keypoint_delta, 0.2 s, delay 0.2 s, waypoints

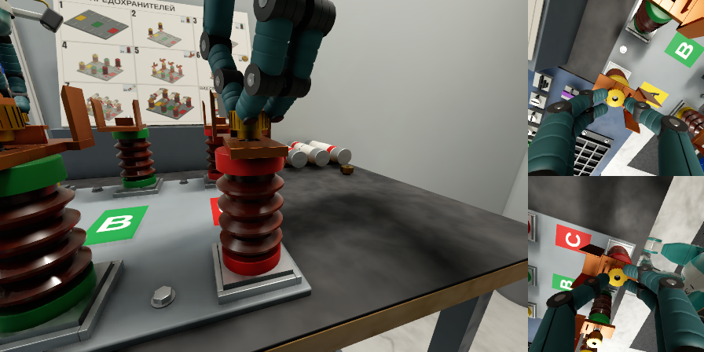R -12 -10 159, -1 100 2, 61 2 -79, 17, tips 0 -17 145, 12 17 146, -12 17 147. L -362 -14 309, 0 100 -1, 67 -1 -74, 20, tips 0 19 144, 12 -19 146, -12 -18 146. Base. Camera 143, 0 29 96, 100 0 0

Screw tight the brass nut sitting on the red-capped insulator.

R500498500508500509494500491t500498500i500502500m500502500 L500504502510501534493501465t500499501i500502500m500502501 B500499500
